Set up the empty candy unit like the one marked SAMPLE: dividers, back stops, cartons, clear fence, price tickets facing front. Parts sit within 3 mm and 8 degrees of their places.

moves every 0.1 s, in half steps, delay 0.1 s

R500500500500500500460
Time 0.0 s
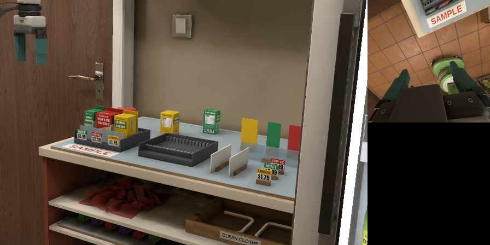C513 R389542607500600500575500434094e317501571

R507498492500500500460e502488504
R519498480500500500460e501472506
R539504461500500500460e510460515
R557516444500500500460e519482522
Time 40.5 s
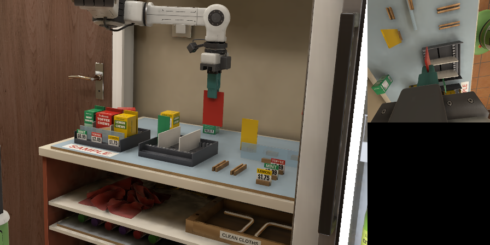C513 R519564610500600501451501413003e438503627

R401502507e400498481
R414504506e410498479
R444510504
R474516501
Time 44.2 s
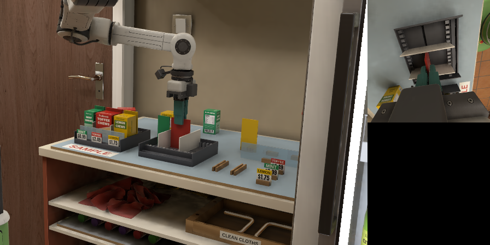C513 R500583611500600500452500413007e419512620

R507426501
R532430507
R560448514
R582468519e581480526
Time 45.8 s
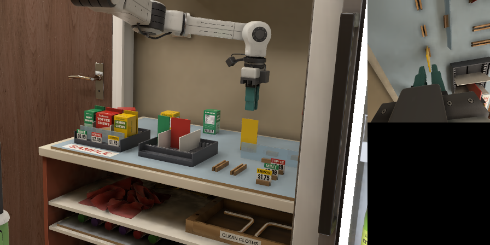C513 R556576624499600500452500412015e474508623

R500506500
hold
hold
hold
R498514501
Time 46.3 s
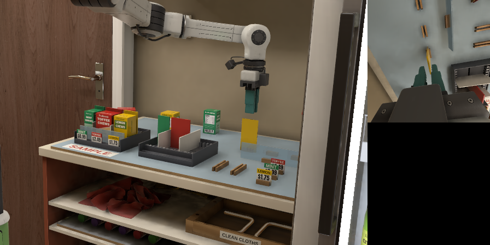C513 R556577624500600500451500413015e473508622

R498530501
R500542500
R499542498
R499532498
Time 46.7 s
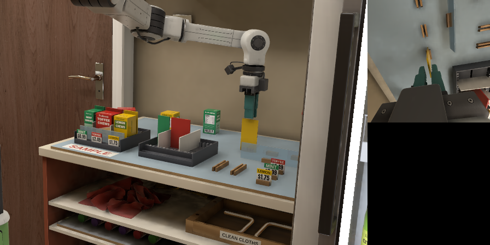C513 R556584624500600500451500413015e474513621

R500520500
R502510499
hold
hold
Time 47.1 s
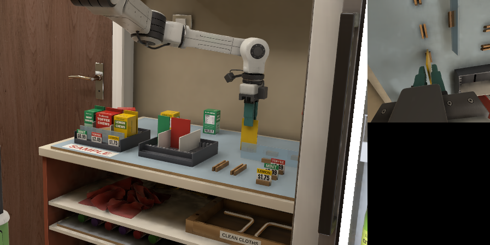C513 R556588624500600500451500413015e474514621

R500498500500502500484
hold
R499498498500500500500
hold
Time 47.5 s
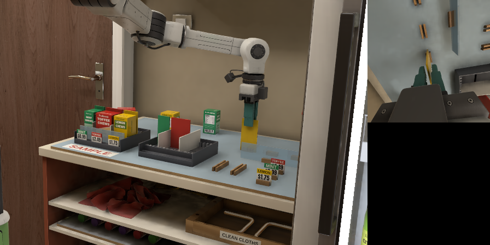C513 R556588624500600500451500413011e474514621

hold
hold
hold
hold
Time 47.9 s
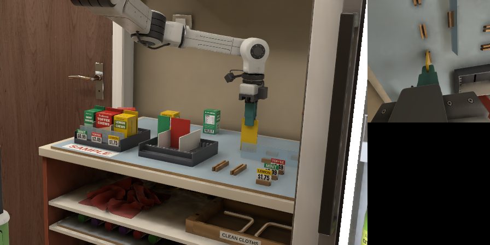C513 R555588624500600500451500413003e474514621

hold
hold
hold
hold
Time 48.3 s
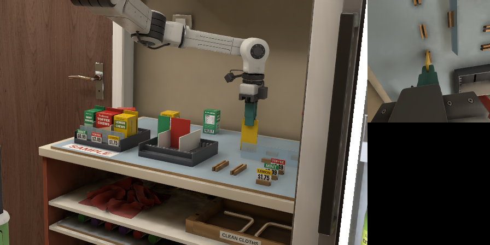C513 R556588624500600500451500413003e474514621

hold
R500480500e500484504
R498458501e495474509
R495436498e491464513
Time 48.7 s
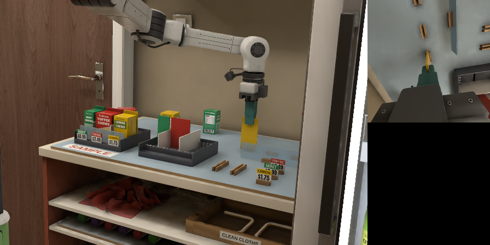C513 R556583624501600500451500413003e474511622

R482428491
R456432477
R428446461
R411464454e419486516
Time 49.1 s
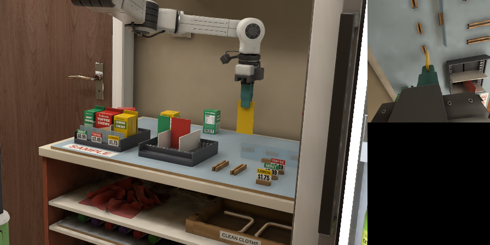C513 R547570620501600501451501413003e464506625

R405474450e415490512
R403482449e412496506
R404486448e417498502
R412490451e426500498
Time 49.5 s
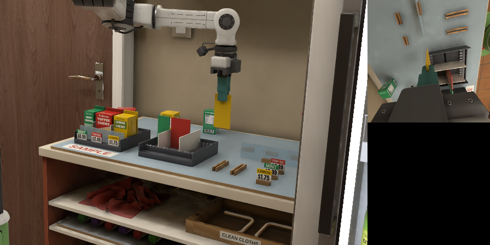C513 R527566609501600501451501413003e446504627

R422494457e431502495
R446504470e451506495
R470514483e471508496
R488512493
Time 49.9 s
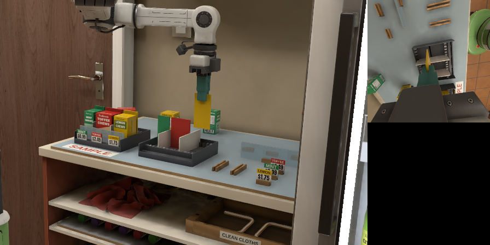C513 R515566603501600500451500413003e436505626

hold
hold
hold
R502506499
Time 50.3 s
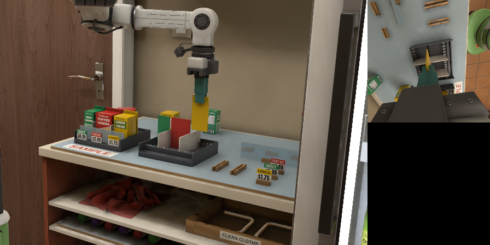C513 R515567603500600500451500413003e435505626

R502512499
R502522499
R500530500
R500538500
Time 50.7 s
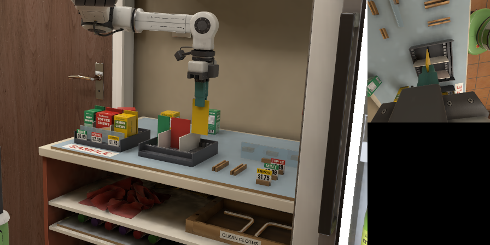C513 R515571603500600500451500413003e436508625

R500542500
R499542498
R500538500
R500534500
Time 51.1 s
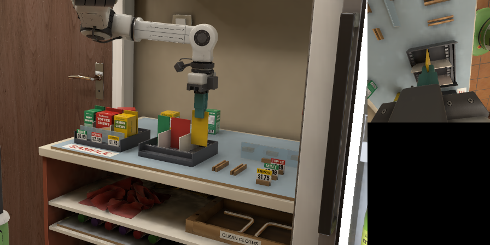C513 R515580603500600500451500413003e435513624

R500530500
R499524498
R500518500
R500510500
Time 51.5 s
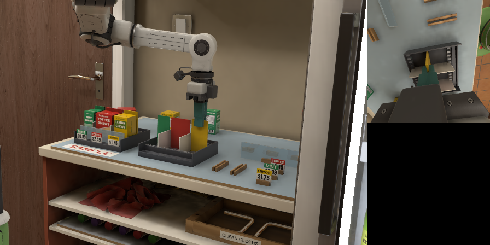C513 R515586603500600500451500413003e435516623

R500506500
hold
hold
R500500500
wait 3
R500500500500500500510
R500500500500500500506
hold
hold
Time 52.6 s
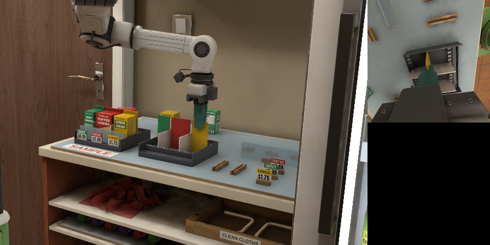C513 R515586603500600500451500413003e435516623

hold
hold
hold
hold
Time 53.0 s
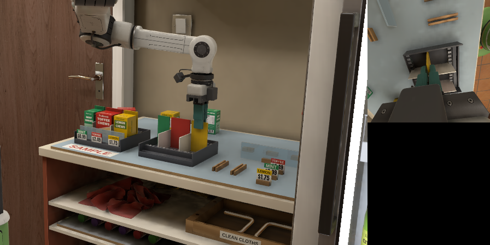C513 R515586603500600500451500413007e435516623

hold
hold
hold
hold
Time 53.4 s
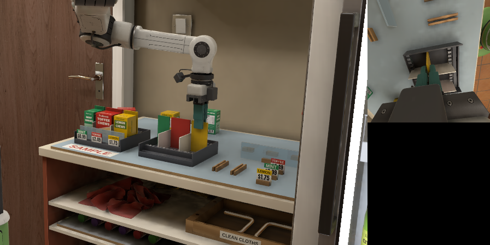C513 R515586603500600500451500413007e435516623

hold
hold
hold
hold
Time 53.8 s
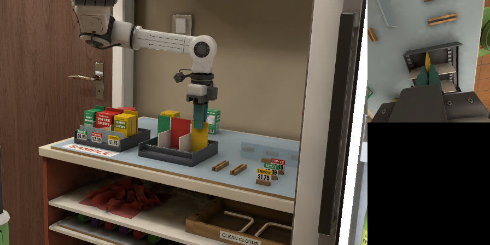C513 R515586603500600500451500413007e435516623

hold
R499482498500500500508
R499460498
R499438503
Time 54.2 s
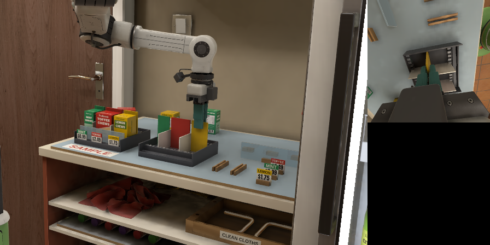C513 R515584603500600500451500413007e435515623

R495426509500502500540
R482436533500510500540
R467456560500520500540
R455480581500526500540e440466495
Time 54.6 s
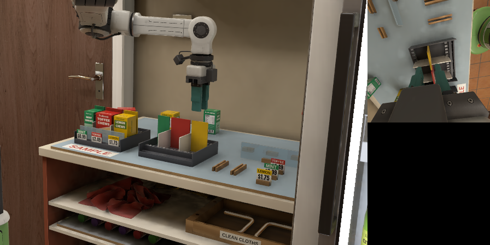C513 R513571607500600500447500415038e430507625

R449496589500528500540e438476490
R443506589500528500500e440482486
R439508587500528500500
R438510585500530500500
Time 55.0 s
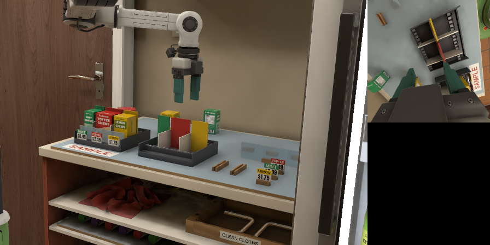C513 R502570625501600500431500428074e418503622

R438510583500530500500
R434512580500530500500
R431510577503530501500e462488485
R430510576503528501500e464490484
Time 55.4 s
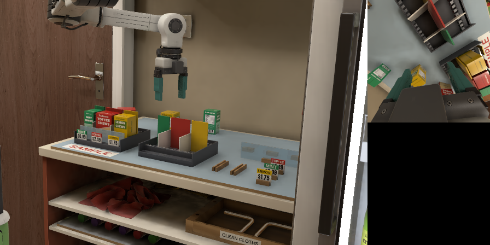C513 R488572643501600499417500444082e409502618

R429510574502528499500e468496484
R426510573500530500500e471496485
R423510570500530500500e476500487
R419510567500530500500e479500488
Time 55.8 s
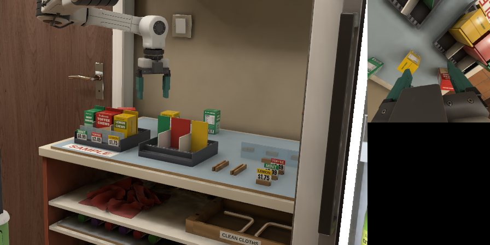C513 R473574658501600500407500463082e403501615

R418514566503528501500e481502489
R426518558503526501500e487506491
R436526546500522500500e492512493
R457528530500516500500
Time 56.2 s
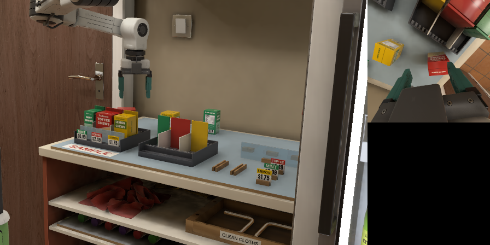C513 R457578671500600500402500482082e400502613

R478524515
R494514505
hold
hold
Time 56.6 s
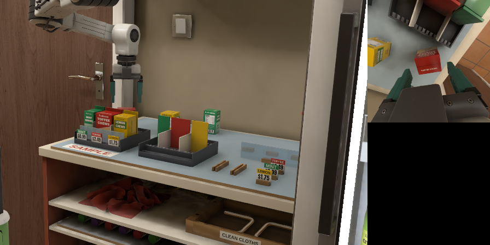C513 R452582674500600500401500487082e400504613

hold
hold
R502512499
R502526499500502500500
R501538497
